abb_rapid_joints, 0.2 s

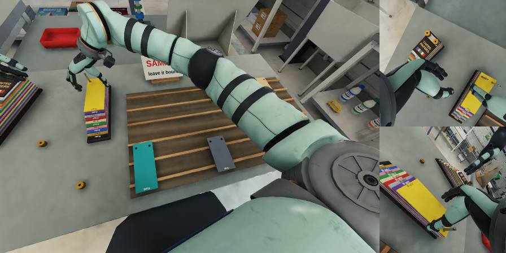R joints 94 19 -57 52 -107 78 122, 612 86 67, 2 0 -100, 14 99 0, 70, tips 13 -2 105, 17 81 106, 4 80 105. L joints 127 57 -125 66 -62 83 -123, 624 218 147, -22 -69 -69, -36 -59 72, 30, tips 13 -18 104, 20 -60 106, 5 -61 105. Torso joints 176. Base. Head -26 49. Camera 173 -32 425, 42 -29 -86, -42 -90 9
T_ROB_R: MoveAbsJ [94.2,19.3,-57.1,52.1,-107.3,77.7,121.6], vmax, fine, tool0;
T_ROB_R: g_MoveTo 70.2;
T_ROB_R: Set_thumb [13.1,-2.3,104.8];
T_ROB_R: Set_index [17.4,80.8,105.5];
T_ROB_R: Set_middle [3.8,80.2,105.1];
T_ROB_L: MoveAbsJ [126.7,56.6,-125.4,65.5,-62.1,83.3,-123.2], vmax, fine, tool0;
T_ROB_L: g_MoveTo 29.9;
T_ROB_L: Set_thumb [12.8,-18.1,104.3];
T_ROB_L: Set_index [19.7,-60.4,105.6];
T_ROB_L: Set_middle [5.3,-60.8,105.3];
Set_torso [175.7];
Set_base [0.0,0.0,0.0];
Set_head [-25.7,48.8];

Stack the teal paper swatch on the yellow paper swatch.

T_ROB_R: MoveAbsJ [93.4,25.7,-56.6,60.0,-107.0,79.9,123.4], vmax, fine, tool0;
T_ROB_R: g_MoveTo 70.4;
T_ROB_R: Set_thumb [12.9,-2.2,104.8];
T_ROB_R: Set_index [17.3,80.0,105.4];
T_ROB_R: Set_middle [3.8,80.3,105.0];
T_ROB_L: MoveAbsJ [126.8,56.5,-125.4,65.5,-62.1,83.3,-123.1], vmax, fine, tool0;
T_ROB_L: g_MoveTo 30.1;
T_ROB_L: Set_thumb [12.9,-17.2,104.7];
T_ROB_L: Set_index [19.6,-60.5,105.6];
T_ROB_L: Set_middle [5.2,-60.9,105.3];
Set_base [0.0,-0.3,0.0];
